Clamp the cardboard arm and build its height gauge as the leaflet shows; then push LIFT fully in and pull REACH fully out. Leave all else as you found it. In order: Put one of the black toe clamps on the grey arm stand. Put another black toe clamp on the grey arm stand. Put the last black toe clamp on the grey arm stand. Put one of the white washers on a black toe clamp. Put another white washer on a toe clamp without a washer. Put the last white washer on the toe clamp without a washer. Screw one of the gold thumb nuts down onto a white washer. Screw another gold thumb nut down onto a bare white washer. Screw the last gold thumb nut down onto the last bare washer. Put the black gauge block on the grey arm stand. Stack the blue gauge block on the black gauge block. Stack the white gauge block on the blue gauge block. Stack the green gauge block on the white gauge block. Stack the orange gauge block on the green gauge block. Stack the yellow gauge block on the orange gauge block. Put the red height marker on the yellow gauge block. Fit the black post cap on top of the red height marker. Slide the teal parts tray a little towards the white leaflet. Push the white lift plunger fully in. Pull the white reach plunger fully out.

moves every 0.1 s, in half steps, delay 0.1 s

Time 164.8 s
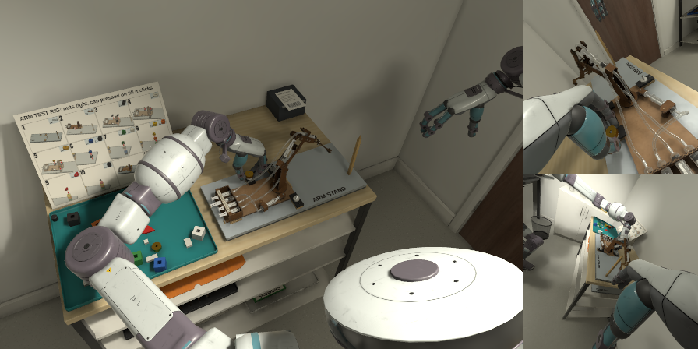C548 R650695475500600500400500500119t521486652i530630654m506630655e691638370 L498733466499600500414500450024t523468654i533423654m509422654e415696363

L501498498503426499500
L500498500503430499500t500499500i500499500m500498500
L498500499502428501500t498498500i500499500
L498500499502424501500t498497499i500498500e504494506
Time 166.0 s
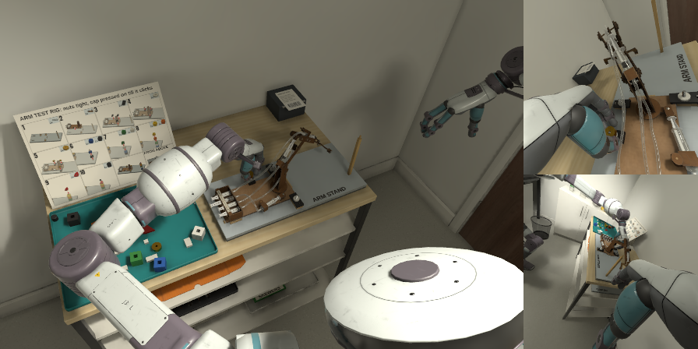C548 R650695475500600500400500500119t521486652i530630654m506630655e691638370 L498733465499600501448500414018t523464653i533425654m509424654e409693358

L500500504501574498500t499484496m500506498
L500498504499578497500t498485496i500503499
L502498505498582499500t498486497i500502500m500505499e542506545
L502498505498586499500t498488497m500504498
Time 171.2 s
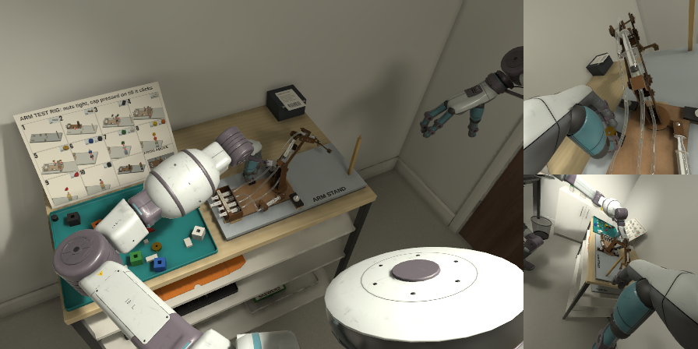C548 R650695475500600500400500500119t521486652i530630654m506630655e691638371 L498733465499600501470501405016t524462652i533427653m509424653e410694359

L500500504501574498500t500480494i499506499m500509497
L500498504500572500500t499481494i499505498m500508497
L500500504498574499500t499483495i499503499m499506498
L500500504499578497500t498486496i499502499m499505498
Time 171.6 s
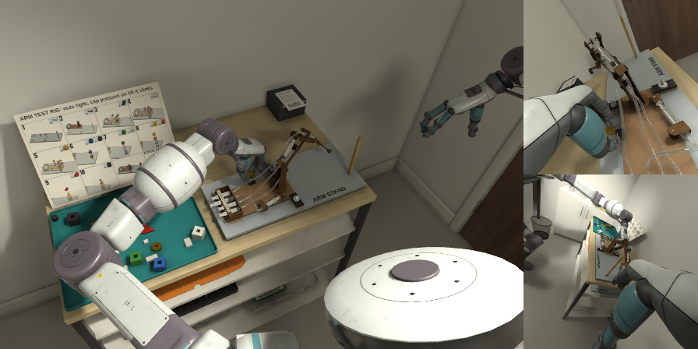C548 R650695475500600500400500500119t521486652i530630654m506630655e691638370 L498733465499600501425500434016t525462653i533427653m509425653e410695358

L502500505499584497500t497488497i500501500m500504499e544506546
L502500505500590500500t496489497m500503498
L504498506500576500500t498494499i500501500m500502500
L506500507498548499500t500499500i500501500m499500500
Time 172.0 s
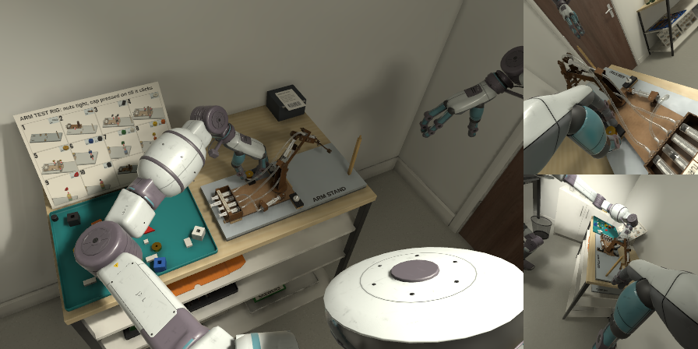C548 R650695475500600500400500500119t521486652i530630654m506630655e691638371 L498733465500600502400501491017t526463653i533426654m509424654e418697367

L504500506498504499500t499500500i499500500
L503500503499450502500t499500500i500499500m500499500e467494471
L502502501499418502500t498499499m500498500
L501500498501414498500t499499499i500498500m500498500
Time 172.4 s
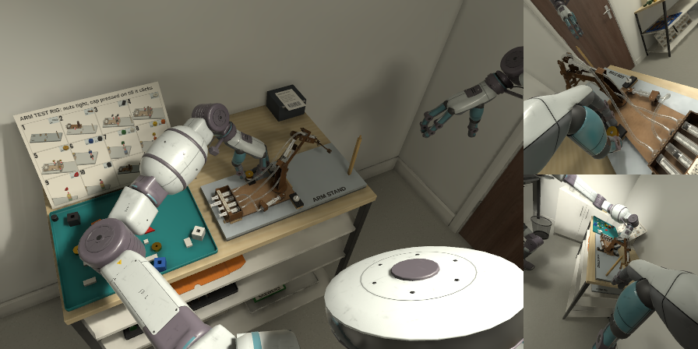C548 R650695476500600500400500500119t521486652i530630654m506630655e691638371 L498733466499600501403499478022t526466654i533425654m508424654e420697369

L501500498501420498500m500498500e454486453
L503500499503424499500t501498499
L502500501503426499500
L500500500503428499500t501497499
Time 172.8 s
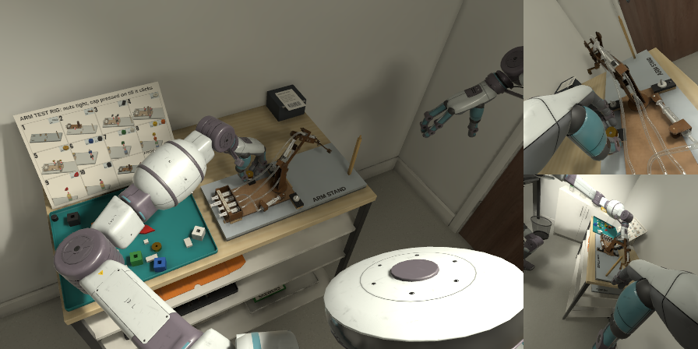C548 R650695476500600500400500500119t521486652i530630654m506630655e691638370 L498733466500600500432500426024t526467653i533423654m508422654e411694359

L500500500502428501500
L501500498502424501500e507494509
L502498501502432501500t496501501i501498501m501499501
L502498501502456501500t496495500i500501500m501502500
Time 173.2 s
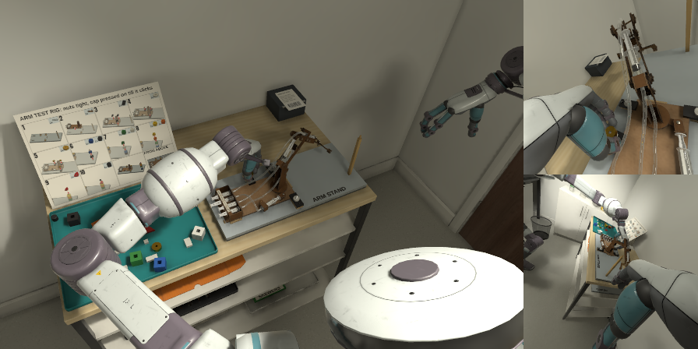C548 R650695476500600500400500500119t521486652i530630654m506630655e691638370 L498733465501600500481501402023t526466652i533423654m508422654e410693358

L502502501501492503500t498485496i499506498m500507497
L500502500499540502500t501473492i498513496m499513495
L497502501499570502500t501476493e483490482
L497500503500578500500t500481495i500505499m500508497
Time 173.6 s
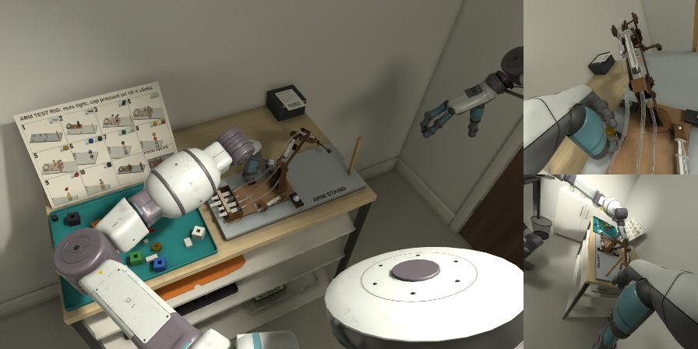C548 R650695475500600500400500500119t521486652i530630654m506630655e691638370 L498733465500600500474500404016t524462652i533428653m508424653e410693359

L498500504501576498500t499482495m500508497
L498500506501572498500t499484495
L500500506501574498500t498486496i499503499m500506498
L500500506500578500500t498488497i499502500
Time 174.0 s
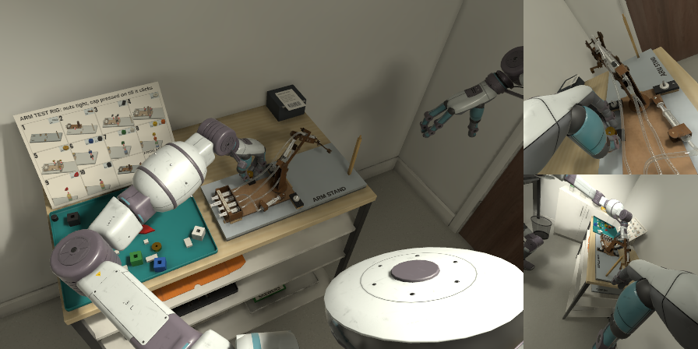C548 R650695475500600500400500500119t521486652i530630654m506630655e691638370 L498733465500600501427501432016t525463653i533428653m509425653e410693358

L500500506498582499500t497490498i500501500m500504499
L501500507498588499500t497491498i500501500m500504499e556506558
L504500506500582500500t498494498m500502499
L504500506500556500500t499498500i499500500m500500499
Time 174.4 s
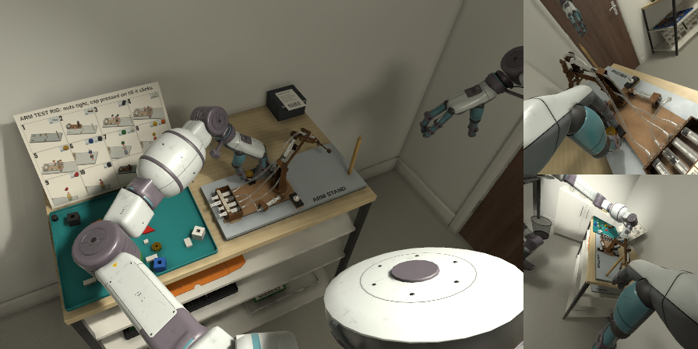C548 R650695475500600500400500500119t521486652i530630654m506630655e691638370 L498733465500600501401500487017t526464653i534428654m509425654e418696367

L504500506498514499500t499500500m500499500
L502500505498460499500i500499500e473494476
L500502504500424500500t498499499i500499499m500498500
L499502502500414500500t498499499i500499500m500498500
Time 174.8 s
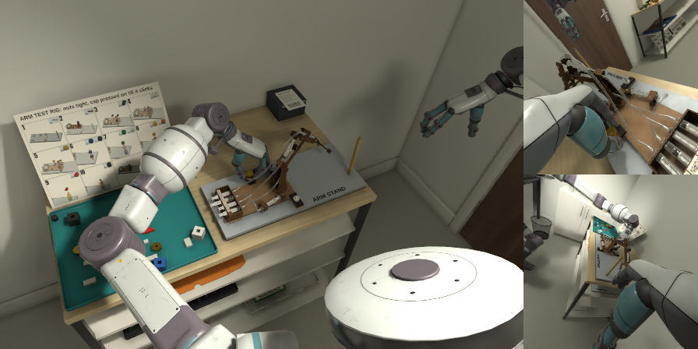C548 R650695476500600500400500500119t521486652i530630654m506630655e691638370 L498733466500600500402500481021t527467654i533426654m509424654e420695369

L500500500501416498500t499500499i500498500m500497500
L503498499503422499500e462480461
L503498499503428499500
L501498498503430499500
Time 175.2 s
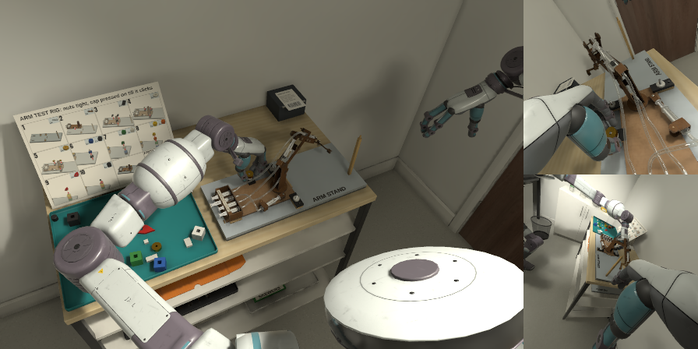C548 R650695476500600500400500500119t521486652i530630654m506630655e691638370 L498733466500600500430500428025t525468653i533424654m509421654e411692360

L500500500502428501500
L500500500502424501500t499499500i500498500m500498500
L500500500502428501500t496498501i500499501m500501501e511494515
L500500500502450501500t496496501m500502501
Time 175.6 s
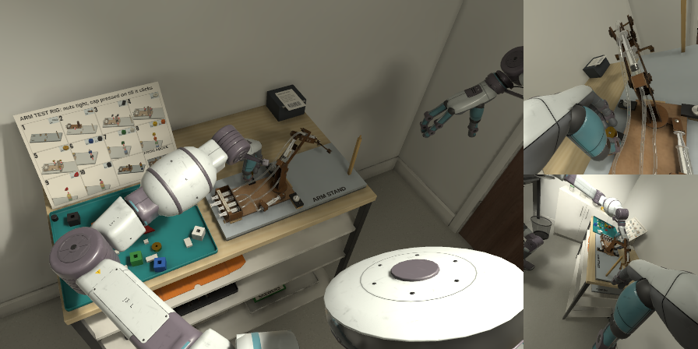C548 R650695476500600500400500500119t521486652i530630654m506630655e691638370 L498733465501600500478500402025t525467653i533423654m509420654e409691358

L500498500501472503500t497496500
L500500500t499496499i500502500m500502499
Lt500490498i500505499m500505498
Lt501490498
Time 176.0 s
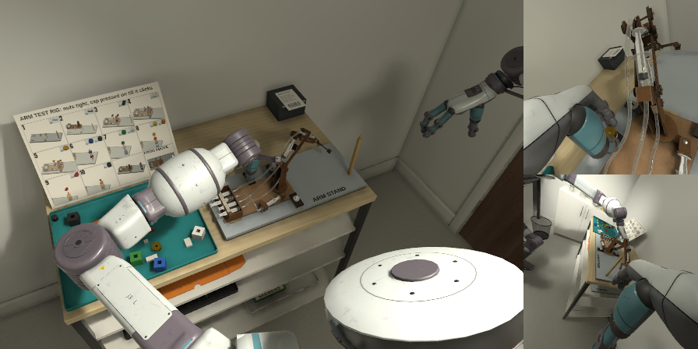C548 R650695476500600500400500500119t521486652i530630654m506630655e691638370 L498733465501600501497501400021t521465653i533424655m509422655e411690361

hold
L500500500500510500500
L500500500500542500500t500492498
L501500503500570500500t500494499
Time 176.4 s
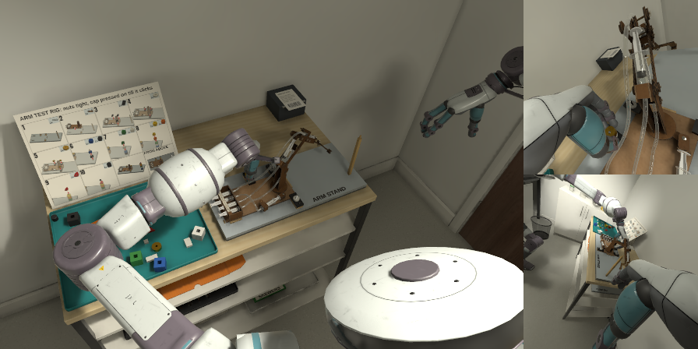C548 R650695476500600500400500500119t521486652i530630654m506630655e691638370 L498733465500600501489501401018t522463653i534426654m509423654e411690360

L501500503500576500500i500501500m500503499e488494486
L501500503501574498500t499495499
L501500503499572497500t499496499i500499500m500502500
L501500503499572497500m500501500
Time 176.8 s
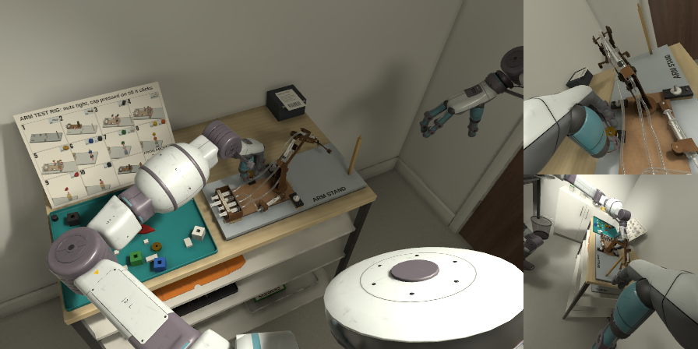C548 R650695475500600500400500500119t521486652i530630654m506630655e691638370 L498733465499600501438501421019t523465654i534427654m509424654e409690358

L501500503499574497500t499496499
L503500503498578499500
L504500502498586499500t498496499e558534554
L504500502498588499500t499498499
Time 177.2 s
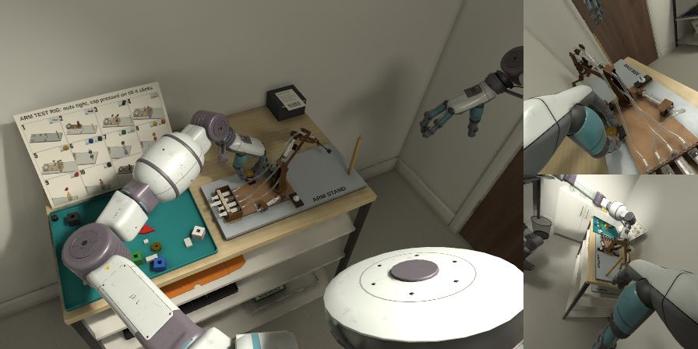C548 R650695475500600500400500500119t521486652i530630654m506630655e691638370 L498732465500600501406500467020t523465654i534425654m509424654e414694363

L504502502498564499500t500499500
L506500502499524502500t500501500m500499500
L502500501499470502500i500499500
L501500498497428501500t499500500i500498500m500498500e452496454
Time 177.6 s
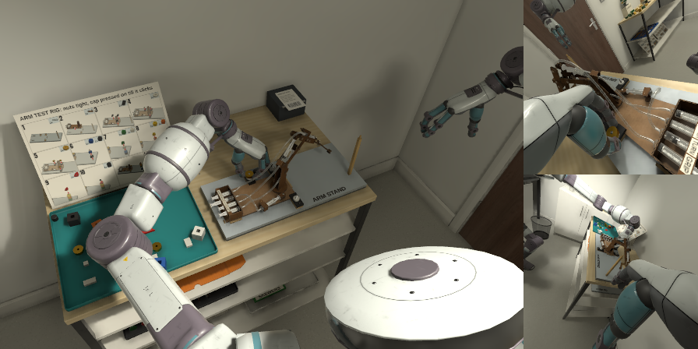C548 R650695476500600500400500500119t521486652i530630654m506630655e691638371 L498733466500600502400500499023t524468654i534425654m509424654e423697371

L499500497498414499500m500498500
L501498498501414498500t500502500i500496500m500496500
L503500499503420499500i500497500e460484460
L503500499503426499500
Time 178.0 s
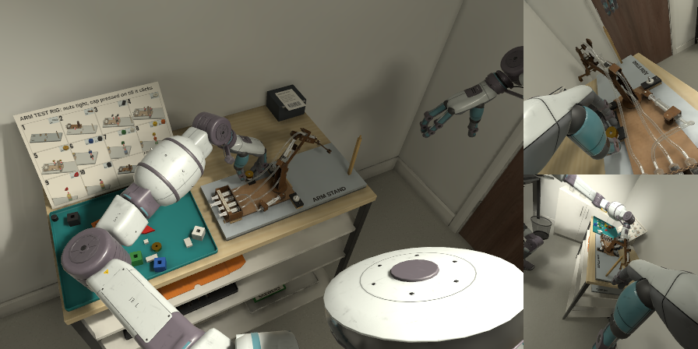C548 R650695475500600500400500500119t521486652i530630654m506630655e691638370 L498733466500600500419500441027t523469654i534422654m509420654e413696362

L501500498503428499500t500499499i500498500m500498500
L499500497502428501500t499497499i500498500m500499500
L500500500500424500500
L502500501500426500500t499497500i500501500m500502500e513496516
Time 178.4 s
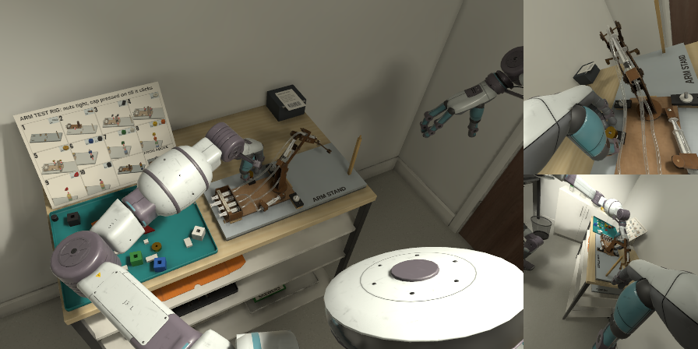C548 R650695475500600500400500500119t521486652i530630654m506630655e691638371 L498733465500600500462500408029t522468653i534419654m509418654e409694358

L503500499502446501500t499495500i500504500m500504500
L500498500503474503500t500495500m500504500
L500500500501520503500t500497499i499500500m500501499
L500500500500562500500t501490497i499503499m500504498
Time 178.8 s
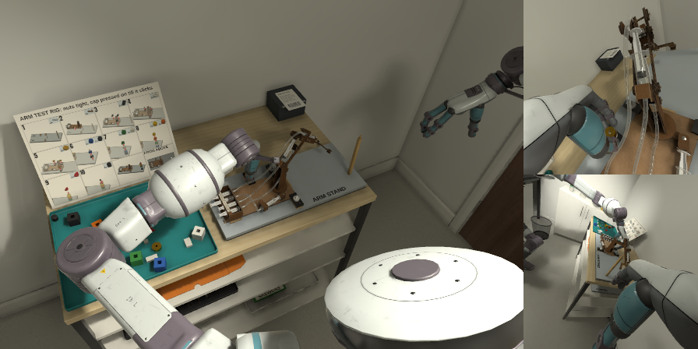C548 R650695476500600500400500500119t521486652i530630654m506630655e691638371 L498733465500600501491501400022t521465653i534423654m509422655e411694360

L497500501500576500500t501485496i499505499m500507498e488496487
L498500504501574498500t501482495i500507498m499508497
L500498504501572498500t500479494i499507498m499509497
L500500504501574498500t499480494
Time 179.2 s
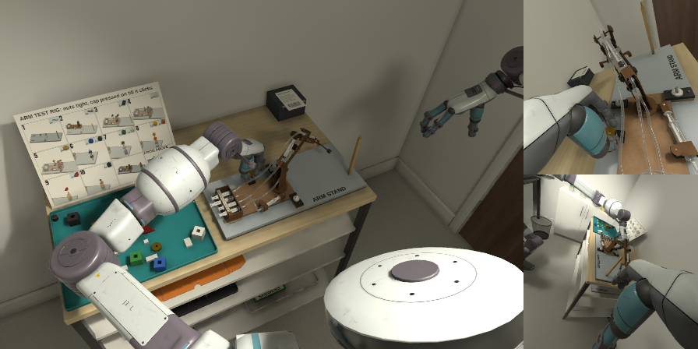C548 R650695475500600500400500500119t521486652i530630654m506630655e691638370 L498733465500600501441501419017t524463653i533426653m509424653e409693358

L500500504499576497500t499482495i499504499m500507498e523504527
L502500505498580499500t498484495i500502499m500505498
L502498505500586500500t498486496
L504498506500588500500t497490497i500501499m500504498
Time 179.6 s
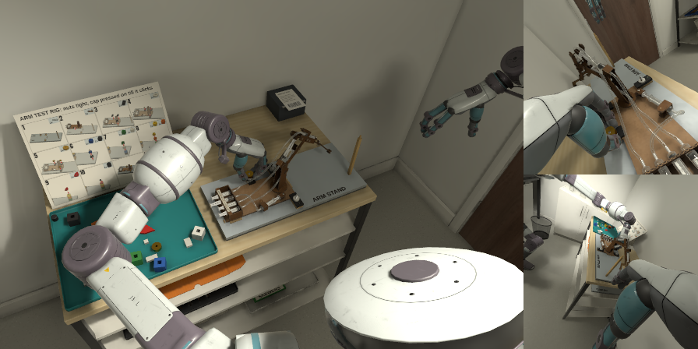C548 R650695475500600500400500500119t521486652i530630654m506630655e691638371 L498733465500600501406500466016t526462653i533427653m509424654e414695363

L506500507498566499500t499496499i500501500m500501499
L507498505498532499500t499500500i499500500m500499500
L506498502497480501500t499500500e489494491
L504500502497434501500i500499500m500498501
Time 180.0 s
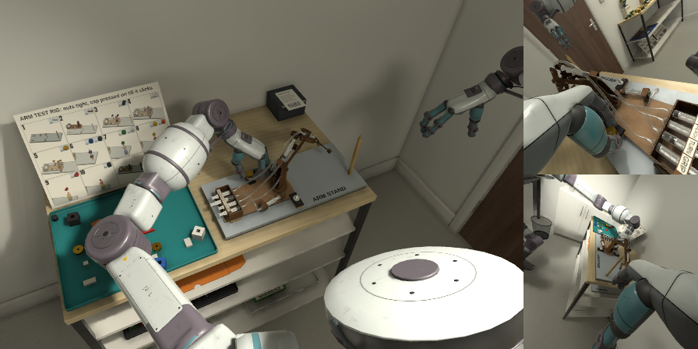C548 R650695476500600500400500500119t521486652i530630654m506630655e691638371 L498733466501600501400501501020t528465653i533426653m509424653e423697371

L500500500500416500500t498498499i500498500
L501500498503414499500t500499499i500497500m500497500e450488449
L503500499503420499500m500498500
L503498499503426499500
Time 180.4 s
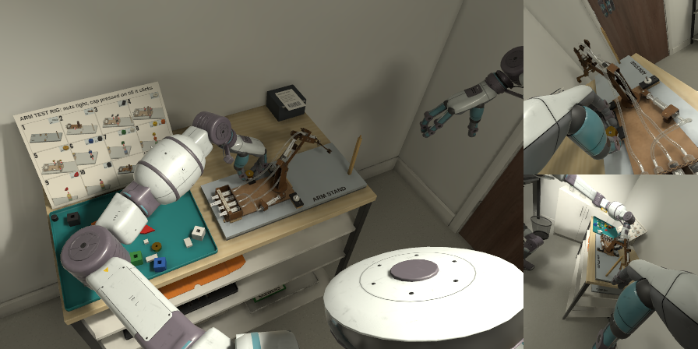C548 R650695475500600500400500500119t521486652i530630654m506630655e691638370 L498733466499600500418500443023t525466653i533423653m509422654e413695362

L503500499501428498500e479484478
L500500500503428499500
L500500500502426501500t498500500i501498501m500498500
L498500499502424501500t495501500i501496501m500500501
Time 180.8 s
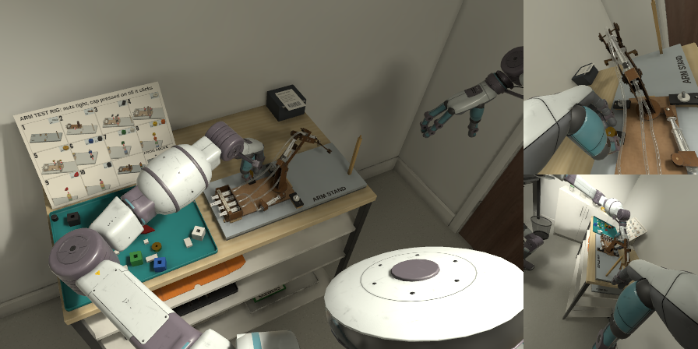C548 R650695476500600500400500500119t521486652i530630654m506630655e691638370 L498733466501600500459500409023t526465653i532423653m509421654e409691358

L500500500502440501500t496497500i501500501m500502500
L502500501501466503500e510496513
L503500499499512502500t499496501
L500500500499556502500t501493499i500502500m500504499
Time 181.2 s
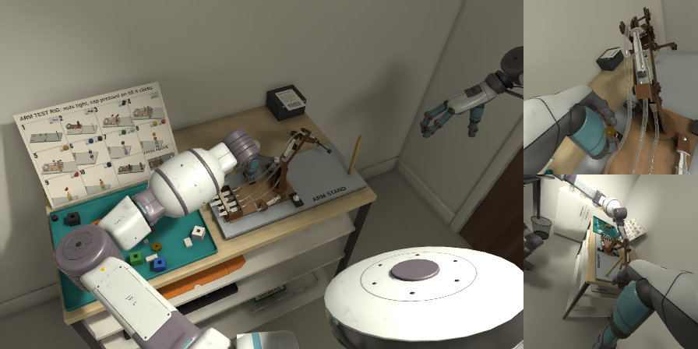C548 R650695476500600500400500500119t521486652i530630654m506630655e691638371 L498733466501600501492501400022t521464653i534422654m509421654e411692360

L498502499500574500500t502484496i499507498m500509497
L500500500501576498500t502477493i498510497m500513496e491498490
L502500501501574498500t501482495i499507498m500511497
L504498502501572498500t500485496i499504499m500509497
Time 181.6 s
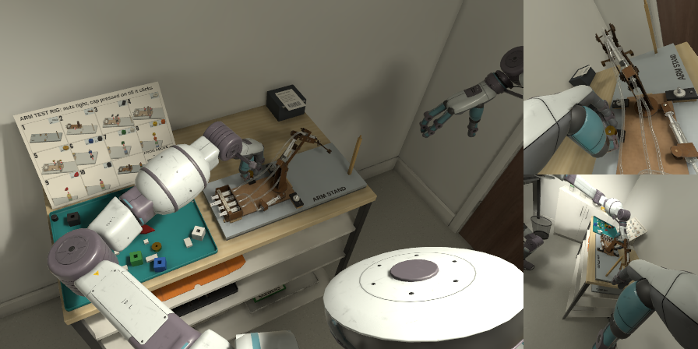C548 R650695476500600500400500500119t521486652i530630654m506630655e691638371 L498733465500600501443501418017t523461653i533426653m509423654e409691358

L504500502498574499500t499488497i500502500m500507498
L504500502498580499500t499491498i500500499m500505498
L504500502498586499500t498494498i500499500m500503499e555534551
L506500502498590499500t499495499m500502499
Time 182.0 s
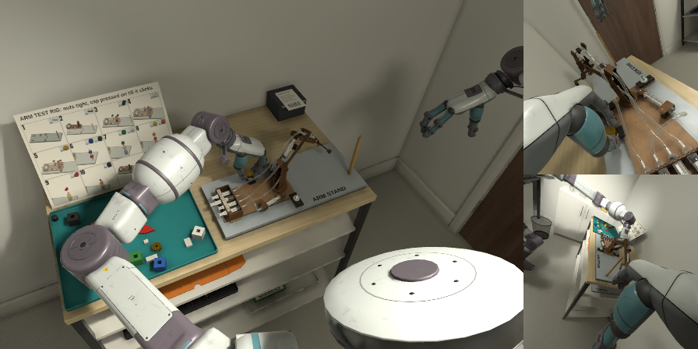C548 R650695475500600500400500500119t521486652i530630654m506630655e691638370 L498733465500600502407501463018t524463654i533425653m509424655e413694362

L506500500498572499500t499497499m500501499
L506498500497542501500t500499500i500501500m500499500
L504500500497518501500i500501500
Lt499499499i500499500m500498500
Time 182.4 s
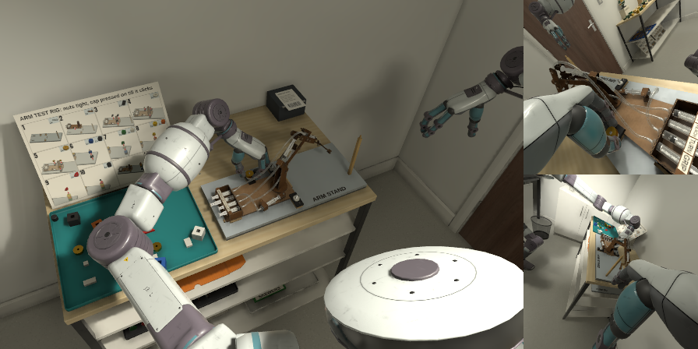C548 R650695476500600500400500500119t521486652i530630654m506630655e691638371 L498732466501600502400501506021t525466654i533425654m509424654e424698372

Lt498499499i500498500m500498500
Lt498500499i500497500m500497500
L502500501500498500500t498501499i500496500m500496500
L501500503499466502500i500497500
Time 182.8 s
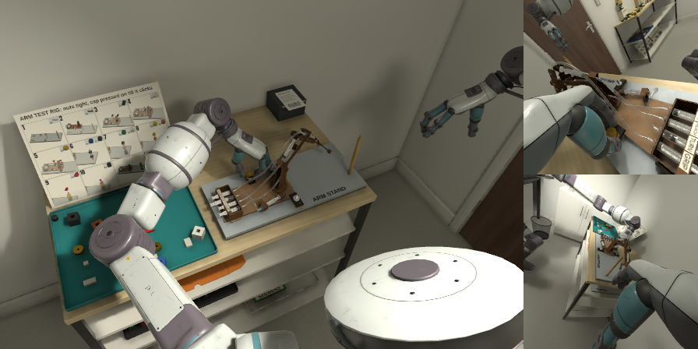C548 R650695476500600500400500500119t521486652i530630654m506630655e691638370 L498733466501600501400501507025t524468654i533423654m509421654e425698373

L501502503499428502500
L500500500500412500500t499498500e439494443
L499498497501414498500
L501498498503420499500
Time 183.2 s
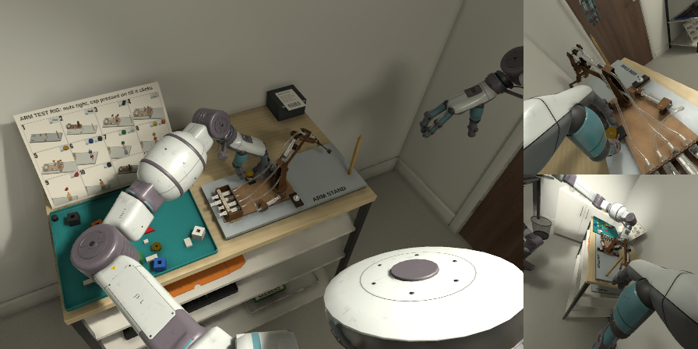C548 R650695475500600500400500500119t521486652i530630654m506630655e691638371 L498733466499600500410499457029t522469653i533421654m509418654e417697365

L500500500503424499500
L500500500503428499500t501500500e479486478
L500500500503428499500
L501500498502426501500
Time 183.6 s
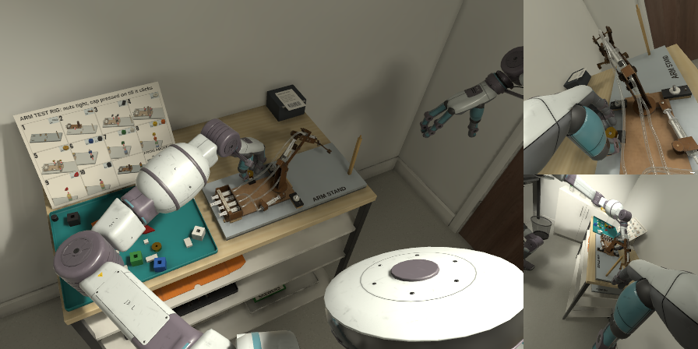C548 R650695476500600500400500500119t521486652i530630654m506630655e691638370 L498733466500600500447500415028t523468653i533421654m509418654e410695359

L501500498502424501500t499498500i501498501m500501500
L502498501502440501500t498495500i501501501m500504500e513498516
L502500501502466501500t498495500i500503501
L500500500501512503500t499498500i500501500m499500500
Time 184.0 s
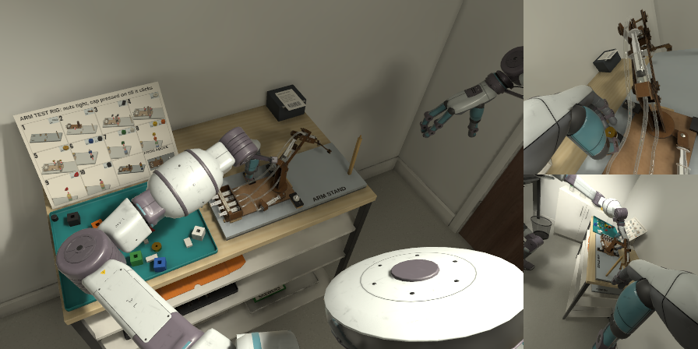C548 R650695476500600500400500500119t521486652i530630654m506630655e691638371 L498733466501600501492501400025t522465653i534420655m509420654e411694360

L500500500499556502500t501494499i499503499m500502499
L497500501500574500500t501487497i499505498m500506498
L497500501501576498500t501482495i499508498m500509497e491494490
L498500504501574498500
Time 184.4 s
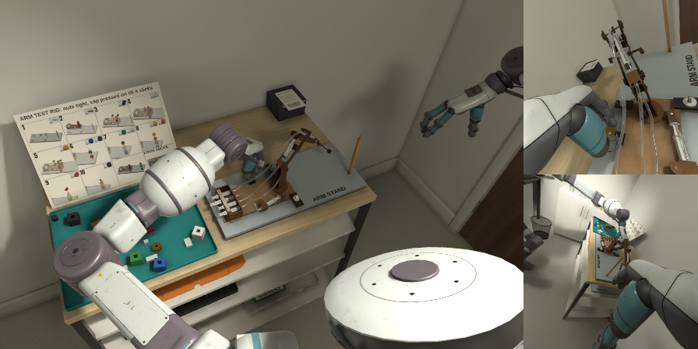C548 R650695475500600500400500500119t521486652i530630654m506630655e691638370 L498733465500600501454500411018t524462653i533425653m509423654e410694358

L500500504501572498500t499486496i500503499m500506498
L500500504501574498500t498487496m500505498
L500500504498578499500t498489497i500501500m500504499
L502500505498584499500t497490497i499500500m500503499
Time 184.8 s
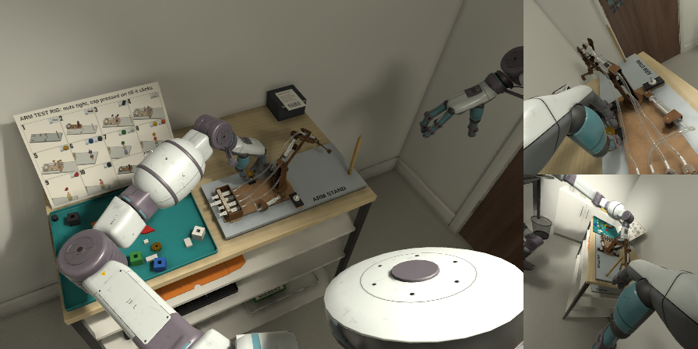C548 R650695475500600500400500500119t521486652i530630654m506630655e691638370 L498733465500600501414501448016t525462653i533427653m509424654e412695360

L504500506498590499500t497492498i499500500e563504563
L504500506500572500500t498496499i500501500m500501500
L506498507500542500500t500499500i501500500m500499500
L505500504498492499500t499499500
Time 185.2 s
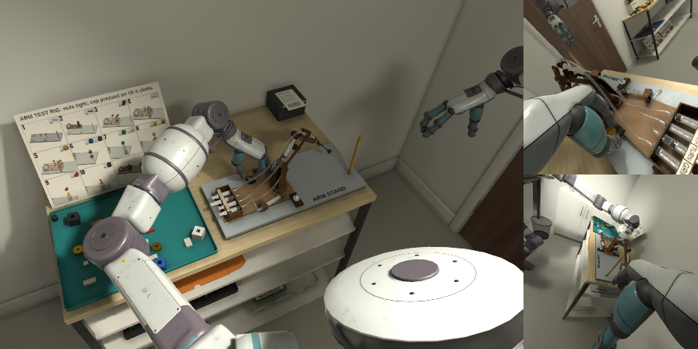C548 R650695476500600500400500500119t521486652i530630654m506630655e691638371 L498733466501600502400501501018t527464653i533426654m509424654e422697370

L503500503497440501500t499499500i500499500m500498500e461496464
L502500501499416502500t498498499i500498500m500498500
L501500498501414498500t499499499i500497500m500497500
L503500499501420498500e456486454
